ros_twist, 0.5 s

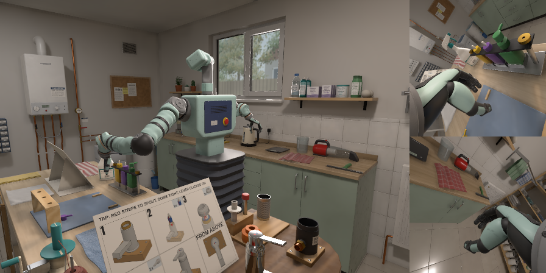R 29 -561 291, 0 0 -100, -72 -69 0, 40, tips 12 13 104, 18 66 105, 3 66 105. L 259 488 176, 3 9 -100, -91 41 1, 39, tips 13 -14 105, 18 -65 105, 3 -65 105. Base. Camera -973 1001 571, 69 -70 -17, -71 -70 -1

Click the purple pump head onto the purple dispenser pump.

right_twist: {linear: {x: 0.000, y: 0.001, z: 0.000}, angular: {x: 0.00, y: 0.00, z: 0.00}}
right_gripper: {position: 0.040}
right_thumb: {thumb_x: 0.000, thumb_y: 0.000, thumb_z: 0.000}
right_index: {index_x: 0.000, index_y: 0.000, index_z: 0.000}
right_middle: {middle_x: 0.000, middle_y: 0.000, middle_z: 0.000}
left_twist: {linear: {x: -0.045, y: 0.234, z: -0.066}, angular: {x: 0.14, y: -0.06, z: 0.14}}
left_gripper: {position: 0.039}
left_thumb: {thumb_x: 0.000, thumb_y: 0.000, thumb_z: 0.000}
left_index: {index_x: 0.000, index_y: 0.000, index_z: 0.000}
left_middle: {middle_x: 0.000, middle_y: 0.000, middle_z: 0.000}
cmd_vel: {linear: {x: 0.000, y: 0.000}, angular: {z: 0.000}}
